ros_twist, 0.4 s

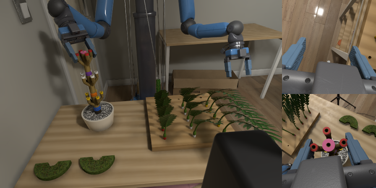R 622 -324 1042, 59 40 -70, 57 -82 2, 67. L 551 385 856, 50 2 -87, 3 -100 0, 94. Base. Camera 1266 -165 1264, -84 6 -55, 11 99 -6

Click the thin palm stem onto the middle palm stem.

right_twist: {linear: {x: 0.000, y: 0.001, z: 0.021}, angular: {x: -0.01, y: 0.00, z: 0.01}}
right_gripper: {position: 0.057}
left_twist: {linear: {x: 0.000, y: 0.000, z: 0.000}, angular: {x: 0.00, y: 0.00, z: 0.00}}
left_gripper: {position: 0.094}
cmd_vel: {linear: {x: 0.000, y: 0.000}, angular: {z: 0.000}}
